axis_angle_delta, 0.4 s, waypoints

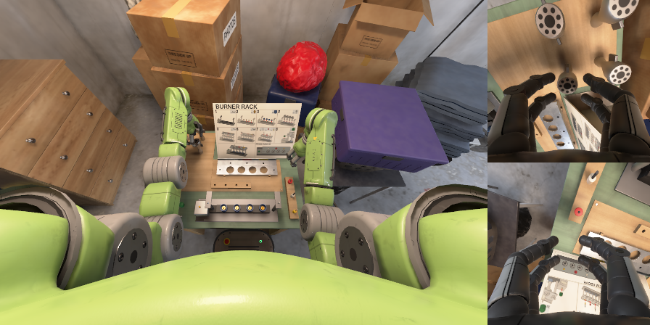R 455 -247 154, 0 0 -100, -35 94 0, 30, tips 18 -23 147, 18 23 146, -18 23 146, -18 -23 147. L 594 247 126, 0 -1 -100, 97 -26 0, 42, tips 19 29 147, 18 -29 146, -18 -29 146, -18 29 146. Base. Head 0 62. Camera 98 0 804, 47 0 -88, 0 -100 0

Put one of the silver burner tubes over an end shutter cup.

right position: 0.0 0.0 0.0; gripper: 3.0; index: 0.0 0.0 0.0; middle: 0.0 0.0 0.0; ring: 0.0 0.0 0.0
left position: -0.2 -0.1 -2.0; rotation: -0.47 -0.75 0.47 0.1; gripper: 4.2; thumb: 0.0 0.0 0.0; index: 0.0 0.0 0.0; middle: 0.0 0.0 0.0; ring: 0.0 0.0 0.0
base: 0.0 0.0 0.0
